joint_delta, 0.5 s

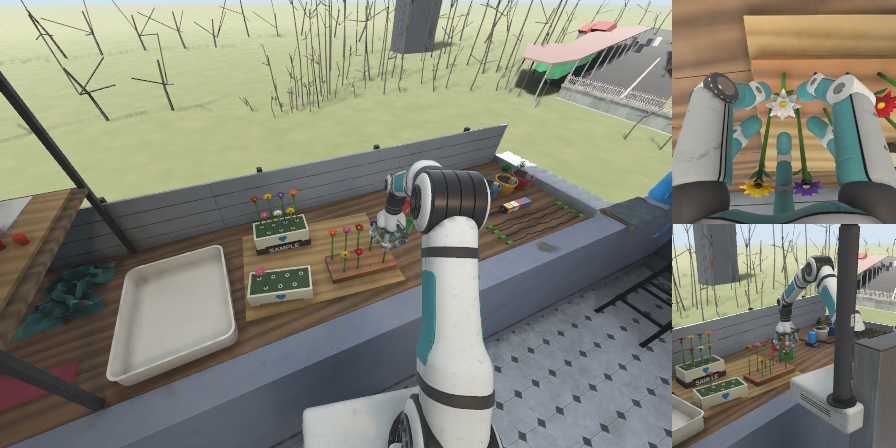R joints 12 41 83 0 55 -56, 666 -131 168, 0 0 -100, 73 68 0, 51, tips 0 -33 147, 31 -10 147, 20 27 146, -20 27 147, -31 -10 147. Torso joints 831. Base. Camera 26 172 865, 73 -12 -67, -16 -99 0

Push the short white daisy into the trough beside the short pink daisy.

R500511502500486500490t500506500i495502500m497497500r503496500l505502500 B500500500
